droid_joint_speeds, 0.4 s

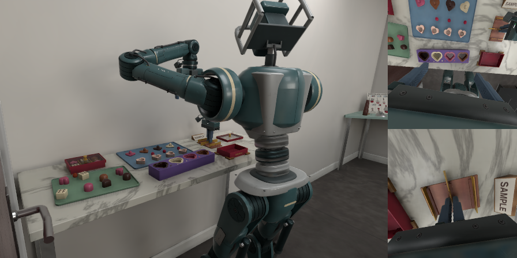R joints 64 21 -73 77 -115 91 -46, 519 -92 907, 0 0 -100, 99 14 0, 6. L joints 110 45 -78 119 116 -105 79, 342 155 1201, 0 0 -100, 0 -100 0, 110. Torso joints 464. Base. Camera -606 690 1331, 83 -50 -25, -51 -86 3

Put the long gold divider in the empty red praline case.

[0.02, 0.01, 0.01, 0.02, 0.01, 0.02, 0.01, 0.98, 0.00, 0.00, 0.00, 0.00, 0.00, 0.00, 0.00, 0.00, 0.000, 0.000, 0.000, 0.000]
